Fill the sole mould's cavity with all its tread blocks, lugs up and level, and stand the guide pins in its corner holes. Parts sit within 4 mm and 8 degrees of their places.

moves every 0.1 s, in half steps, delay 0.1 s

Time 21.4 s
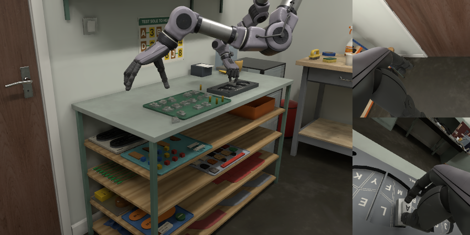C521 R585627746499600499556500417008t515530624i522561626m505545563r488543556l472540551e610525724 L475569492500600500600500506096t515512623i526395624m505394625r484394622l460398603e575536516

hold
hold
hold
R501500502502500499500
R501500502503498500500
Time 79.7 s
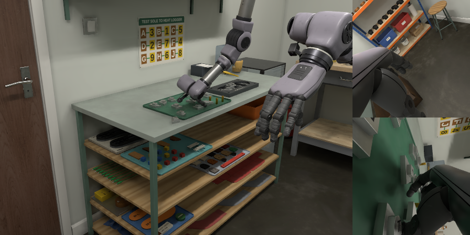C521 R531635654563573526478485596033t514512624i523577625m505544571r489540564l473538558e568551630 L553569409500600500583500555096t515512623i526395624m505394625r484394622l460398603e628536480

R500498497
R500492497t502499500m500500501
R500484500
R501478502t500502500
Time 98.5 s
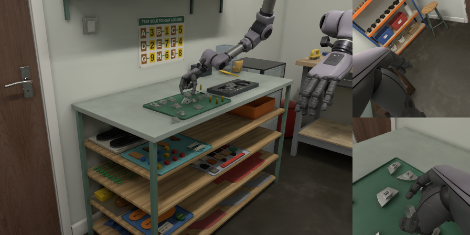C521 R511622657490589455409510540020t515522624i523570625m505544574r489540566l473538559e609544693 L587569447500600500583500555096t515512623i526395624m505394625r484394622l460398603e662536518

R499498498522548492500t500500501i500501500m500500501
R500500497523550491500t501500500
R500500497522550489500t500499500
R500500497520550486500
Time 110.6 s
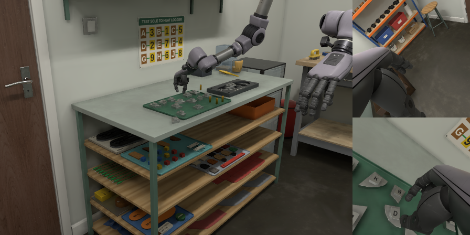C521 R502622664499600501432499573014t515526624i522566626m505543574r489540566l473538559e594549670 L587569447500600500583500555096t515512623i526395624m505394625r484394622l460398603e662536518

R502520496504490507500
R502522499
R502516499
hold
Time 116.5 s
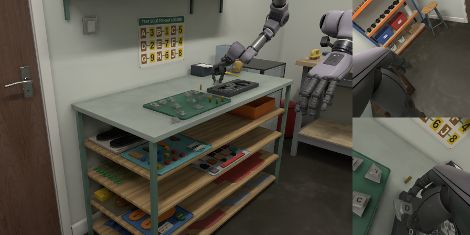C521 R558617707496600505442494581011t515528624i522564625m505544563r488542556l472540551e637527714 L587569447500600500583500555096t515512623i526395624m505394625r484394622l460398603e662536518

R544528533500504500500
R524538516
R510538505500502500500
R501530502
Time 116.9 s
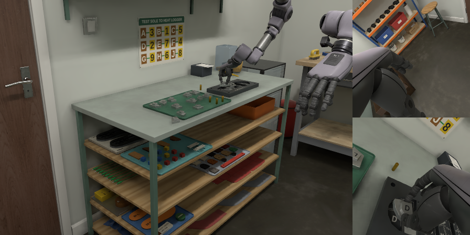C521 R568622714497600505445494583011t515528624i522564625m505544563r488542556l472540551e641523716 L587569447500600500583500555096t515512623i526395624m505394625r484394622l460398603e662536518

R500518500
hold
hold
hold
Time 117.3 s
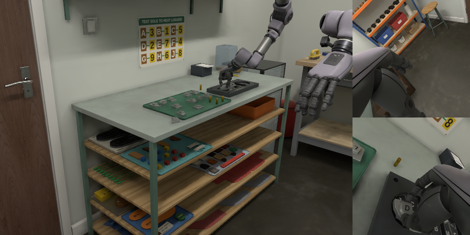C521 R568626714497600505445494583011t515528624i522564625m505544563r488542556l472540551e641526713 L587569447500600500583500555096t515512623i526395624m505394625r484394622l460398603e662536518

hold
R501502502
R503504500
R503506500500500497500
hold
R500504500500500500500
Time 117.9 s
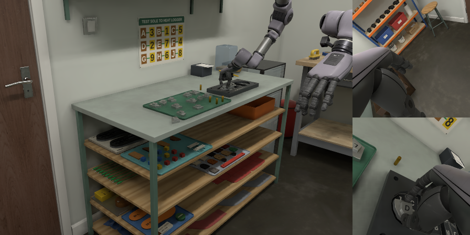C521 R568627715498600505445495583011t515528624i522564625m505544563r488542556l472540551e641527713 L587569447500600500583500555096t515512623i526395624m505394625r484394622l460398603e662536518

R499502498
R500502497
R497502497
hold
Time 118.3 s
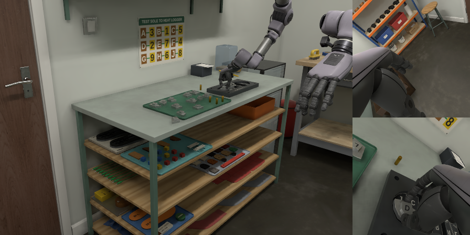C521 R568628714497600505445494583011t515528624i522564625m505544563r488542556l472540551e641527712 L587569447500600500583500555096t515512623i526395624m505394625r484394622l460398603e662536518

R500504500498500501500
R503504503494500502500
R503504503493500504500
hold
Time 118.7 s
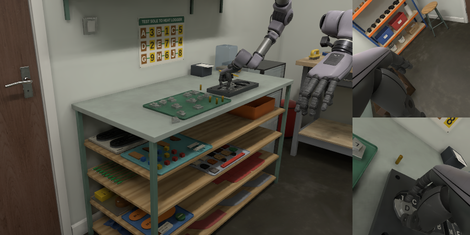C521 R568629714496600502445496583011t515528624i522564625m505544563r488542556l472540551e641527712 L587569447500600500583500555096t515512623i526395624m505394625r484394622l460398603e662536518

R501500502
hold
hold
R501502502497500503500
R503506503491500505500
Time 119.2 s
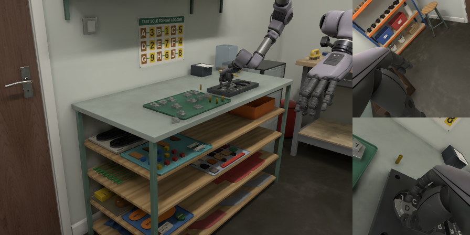C521 R568629714495600501445496584011t515528624i522564625m505544563r488542556l472540551e641526713 L587569447500600500583500555096t515512623i526395624m505394625r484394622l460398603e662536518

R503506503491500505500
R500502503494500505500
R500502500
R500504500
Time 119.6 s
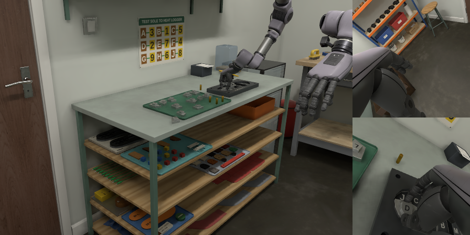C521 R569630715492600496445499584011t515528624i522564625m505544563r488542556l472540551e641525714 L587569447500600500583500555096t515512623i526395624m505394625r484394622l460398603e662536518

R500504497
R499502496
hold
R500500497
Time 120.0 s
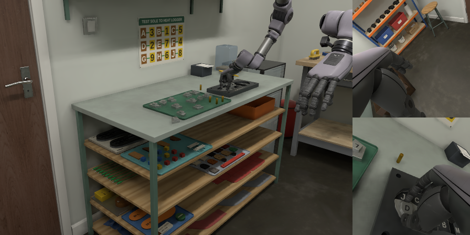C521 R569630714492600496445499584011t514528624i522564625m505544563r488542556l472540551e641526713 L587569447500600500583500555096t515512623i526395624m505394625r484394622l460398603e662536518

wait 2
Rr500501500
Rt501504499i500494498m500500502r500500502l500500502
Rt501500500i500499499m500500506r500498506l501498505
R502498499t500498500i500502500r500498507l500498505
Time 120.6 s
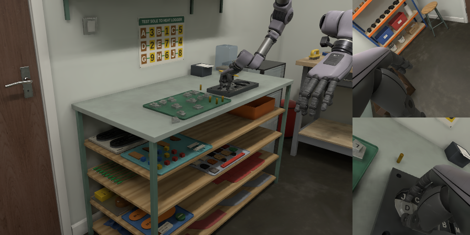C521 R569630714491600496445499584011t514529624i522564625m505544564r488543557l472540552e641526713 L587569447500600500583500555096t515512623i526395624m505394625r484394622l460398603e662536518

R500494500m500499508l500499505
R500488500t500498501i500503501m500500506r500499505l500499504
R500480500m500500504
R500472500m500500502
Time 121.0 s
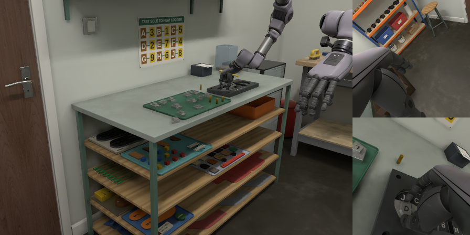C521 R569629714491600496445499584014t515527624i522566626m505544573r489540565l473538558e641525714 L587569447500600500583500555096t515512623i526395624m505394625r484394622l460398603e662536518

R501468502
R500466500
R500466500
R500478500
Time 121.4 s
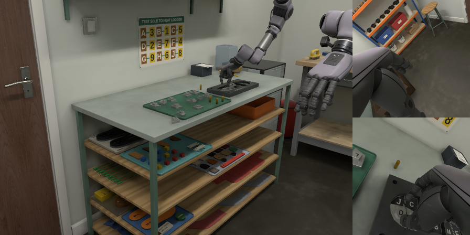C521 R569622714491600496445499584014t515526625i522567626m505544574r489540566l473537559e642521718 L587569447500600500583500555096t515512623i526395624m505394625r484394622l460398603e662536518

R500492500
hold
hold
B501501500
B506505496
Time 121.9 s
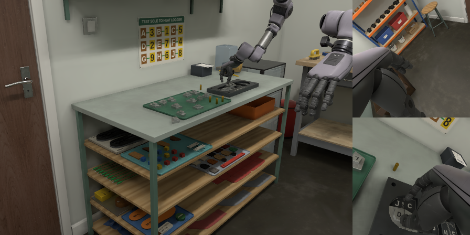C521 R569620714492600496445499584014t515526625i522567626m505544574r489540566l473537559e642519720 L587569447500600500583500555096t515512623i526395624m505394625r484394622l460398603e662536518

B514512489
B525520481
B534528474
B543534468
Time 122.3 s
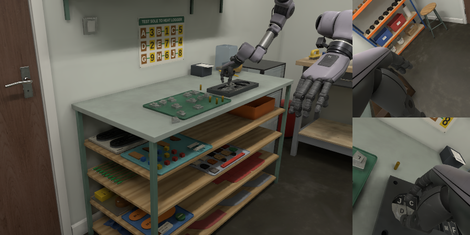C521 R570620710491600496447499585014t515526625i522567626m505544574r489540566l473537559e643519714 L581570443500600500585500553096t515512623i526395624m505394625r484394622l460398603e657536511

B548539463
B552541461
B553542460
B551540462
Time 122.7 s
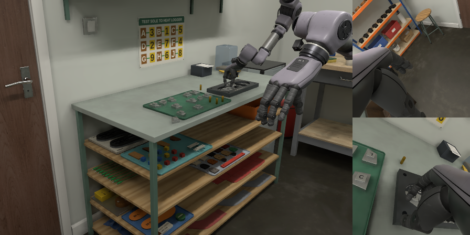C521 R571620695491600497456499590014t515526625i522567626m505544574r489540566l473537559e645518691 L556569428500600500590500544096t515512623i526395624m505394625r484394622l460398603e639536488

B547537464
B541533468
B531526475
B521518483
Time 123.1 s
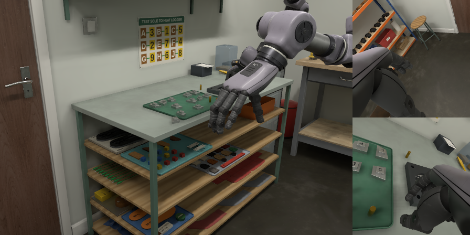C521 R571620678491600498466499594014t515526625i522567626m505544574r489540566l473537559e644519668 L528569414500600500594500535096t515512623i526395624m505394625r484394622l460398603e617536467

B511509491
hold
hold
hold
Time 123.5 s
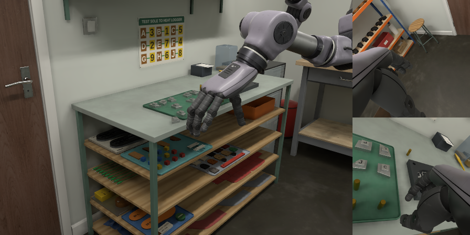C521 R571620674491600498469499595014t515526625i522567626m505544574r489540566l473537559e644519660 L519569411500600500595500532096t515512623i526395624m505394625r484394622l460398603e610536460

R500500500
hold
hold
R483500499500512500500
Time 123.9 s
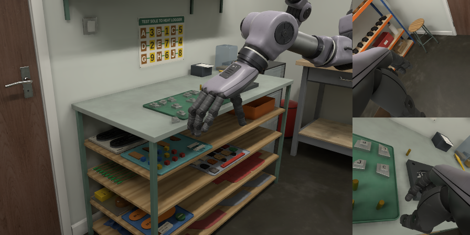C521 R571620674491600498469499595014t515526625i522567626m505544574r489540566l473537559e644519661 L520569412500600500595500532096t515512623i526395624m505394625r484394622l460398603e611536461

R464500494502524499500
R441500489502538499500
R429500487503548497500
R415500486502558496500
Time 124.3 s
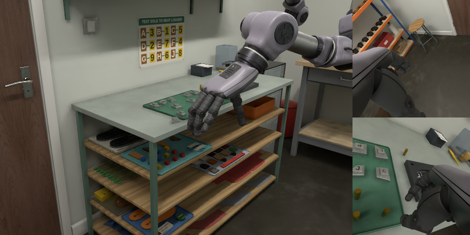C521 R565620674491600500484498599014t515526625i522567626m505544574r489540566l473537559e639525658 L520569412500600500595500532096t515512623i526395624m505394625r484394622l460398603e610536460

R405500484502564493500
R396500483502568493500
R395500481502570493500
R399500483500568494500
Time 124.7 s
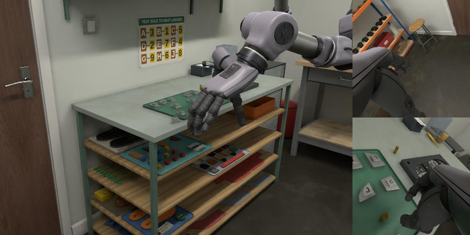C521 R547620671495600504526497596014t515526625i522567626m505544574r489540566l473537559e617539650 L520569412500600500595500532096t515512623i526395624m505394625r484394622l460398603e610536460

R403498485500564494500
R414500489500558494500
R426504490500550494500
R443514491500540497500
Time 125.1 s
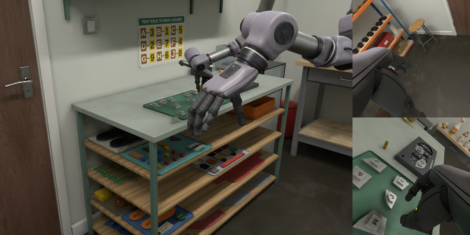C521 R528620668501600505566496575014t515526625i522567626m505544574r489540566l473537559e587545640 L520569412500600500595500532096t515512623i526395624m505394625r484394622l460398603e610536461

R457522492500530497500
R475528495499518498500
R489524499
R501518502
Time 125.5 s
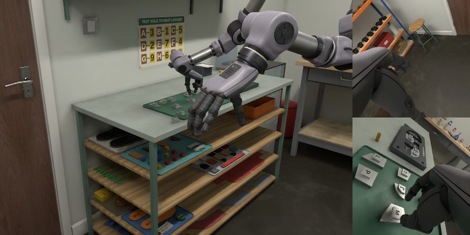C521 R518624666504600504581494558014t515526625i522567626m505544574r489540566l473537559e567542632 L520569412500600500595500532096t515512623i526395624m505394625r484394622l460398603e610536460

hold
hold
hold
hold
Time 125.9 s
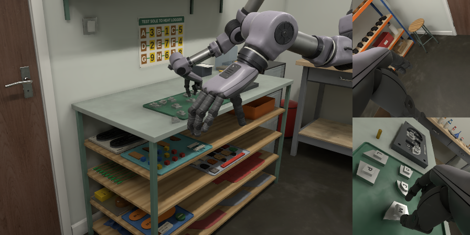C521 R518626666504600504581494558014t515526625i522567626m505544574r489540566l473537559e565542630 L520569412500600500595500532096t515512623i526395624m505394625r484394622l460398603e610536460

hold
hold
R503500500
hold
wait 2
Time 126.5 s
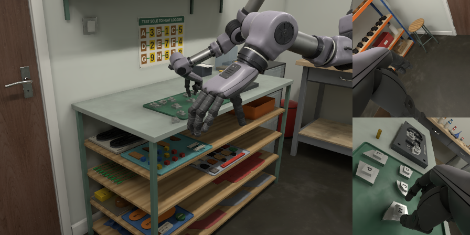C521 R519626666504600504581495558014t515526625i522567626m505544574r489540566l473537559e566542631 L520569412500600500595500532096t515512623i526395624m505394625r484394622l460398603e610536460

R500510503
R500522503503500500500
R498526501
R499522498
R498518501
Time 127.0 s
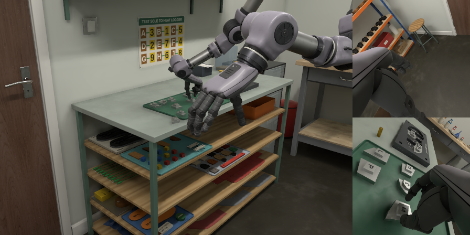C521 R519630667504600505581494558014t515526625i522567626m505544574r489540566l473537559e562541628 L520569412500600500595500532096t515512623i526395624m505394625r484394622l460398603e610536460

R500516500
hold
hold
hold
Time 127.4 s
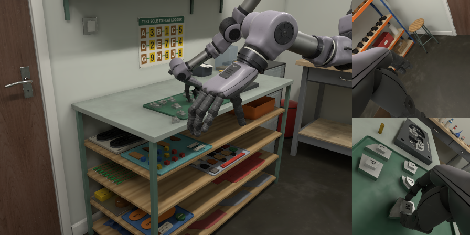C521 R518633667504600505581494558014t515526625i522567626m505544574r489540566l473537559e558539626 L520569412500600500595500532096t515512623i526395624m505394625r484394622l460398603e610536460

Rt500501500i500497500
Ri499494500
Ri499496500
Rt501506498i500495498m500500499r500500499
Rt501511498i499491497m500500497r500500497l500501498
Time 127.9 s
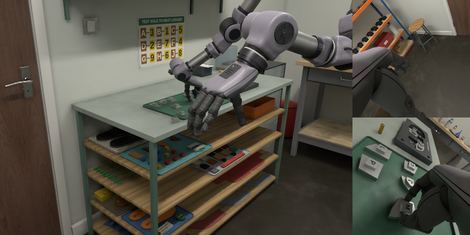C521 R519633667504600505581494558013t515526625i522565627m505544574r489540566l473537559e558539626 L520569412500600500595500532096t515512623i526395624m505394625r484394622l460398603e610536460

Rt501511497l500500497
Ri499491497m500500497r500500497
Rm500500497r500500497l500500498
R500498500i499490497m500500497l500500498
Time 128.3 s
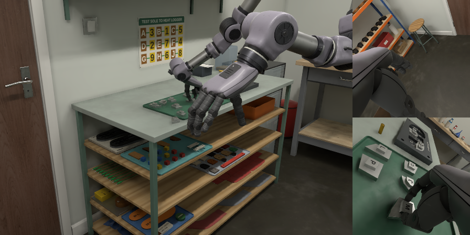C521 R518633667504600505581494558009t515530624i522565626m505544571r489540563l473537557e558539626 L520569412500600500595500532096t515512623i526395624m505394625r484394622l460398603e610536460

Rm500500497r500500497l500500498
R500494500
R500490500m500500497r500501497l500501498
R500484500
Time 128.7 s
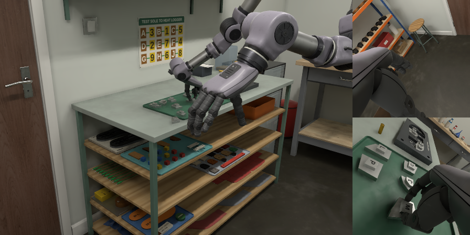C521 R518632667504600505581494558009t515530624i522565626m505544568r489540559l473537554e559540626 L520569412500600500595500532096t515512623i526395624m505394625r484394622l460398603e610536460

R501472502m500500497r500501498l500501498
R500456500
R501448502
R500452500m500501498r500501499l500501499
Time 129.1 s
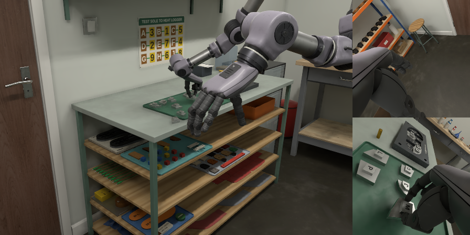C521 R518627667504600505581494558009t515530624i522565626m505544564r488541557l473539552e565542630 L520569412500600500595500532096t515512623i526395624m505394625r484394622l460398603e610536460

R500470500
R500488500
R500498500499500498500
hold
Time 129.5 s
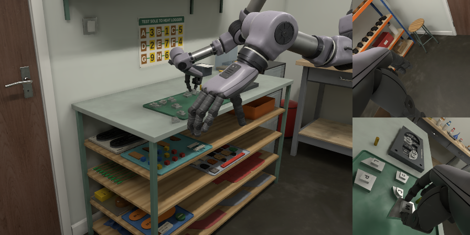C521 R519620667504600505581494558010t515530624i522565626m505545563r488542556l472539551e570543634 L520569412500600500595500532096t515512623i526395624m505394625r484394622l460398603e610536460

B500499499
B503494493
B509486480
B517476464
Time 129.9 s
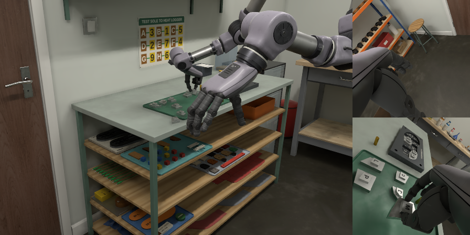C521 R519620667504600505581494558010t515530624i522565626m505545563r488542556l472539551e570542635 L519569413500600500595500531096t515512623i526395624m505394625r484394622l460398603e609536461

B523466449
B528457438
B531451431
B534447424
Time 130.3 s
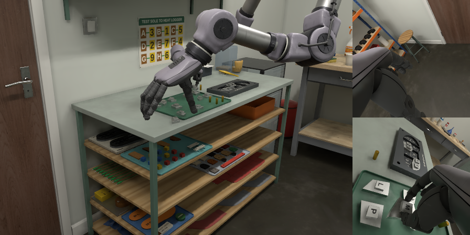C521 R522620690504600504588494547010t515530624i522565626m505545563r488542556l472539551e568542652 L488569438500600500598500518096t515512623i526395624m505394625r484394622l460398603e585536474

B534447423
B532448425
B530451429
B527457438
